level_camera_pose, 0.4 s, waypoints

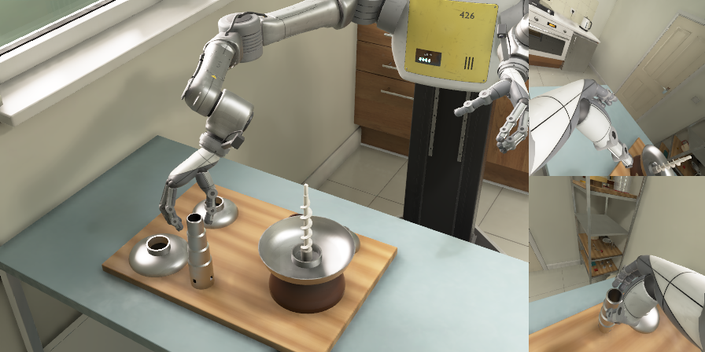R -183 895 1113, 8 92 -38, -98 0 -20, 44, tips 14 22 134, 25 81 135, 6 83 135, -11 82 131. L 400 738 1194, -82 39 -42, -49 -8 87, 104, tips 9 10 133, 25 -112 135, 7 -113 135, -11 -113 131. Base. Camera 1086, -2 58 82, 100 4 0
R454724528508592462402500480044t500500500i500500500m500500500r500500500 L600685549418539458451492587104t500500500i500500500m500500500r500500500 B500500500

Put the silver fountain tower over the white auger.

R454725528508592461402500480032t501505500i500491500m500492500r500491500
